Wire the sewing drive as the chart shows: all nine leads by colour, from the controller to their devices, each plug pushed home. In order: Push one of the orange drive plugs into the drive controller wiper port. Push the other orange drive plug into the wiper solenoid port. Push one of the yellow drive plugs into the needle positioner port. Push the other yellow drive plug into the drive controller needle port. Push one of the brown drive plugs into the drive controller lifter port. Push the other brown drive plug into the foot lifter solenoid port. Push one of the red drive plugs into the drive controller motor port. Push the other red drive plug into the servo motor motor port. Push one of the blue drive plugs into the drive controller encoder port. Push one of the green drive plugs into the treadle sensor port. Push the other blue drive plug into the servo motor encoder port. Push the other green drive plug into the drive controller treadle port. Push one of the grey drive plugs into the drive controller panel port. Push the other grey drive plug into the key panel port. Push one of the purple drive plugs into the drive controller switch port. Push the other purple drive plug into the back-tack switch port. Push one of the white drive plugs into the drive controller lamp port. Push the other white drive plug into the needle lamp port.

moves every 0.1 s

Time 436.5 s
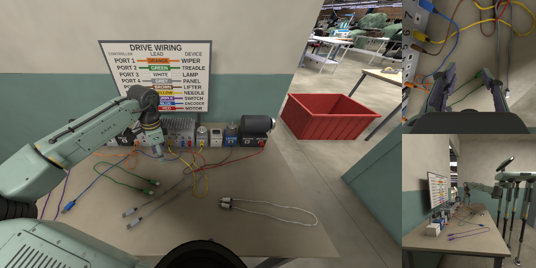C540 R457609347500600500539500408056e414563269 E500540

R491506488500540500500e495513488
R490508487500540500500e496503483
R488509484500539500500e497498480
R487513482500533500500e495507477
R487517481500527500500e495514478
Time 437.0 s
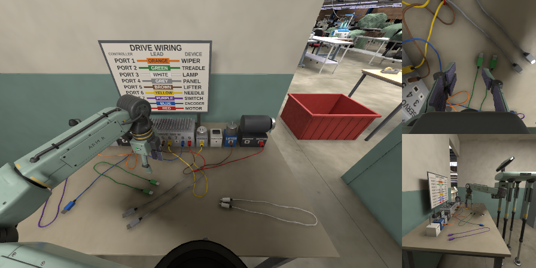C540 R452613339500600500470500404056e411566259 E500540

R489516484500517500500
R492512488500508500500
R495508493
R498505496
hold
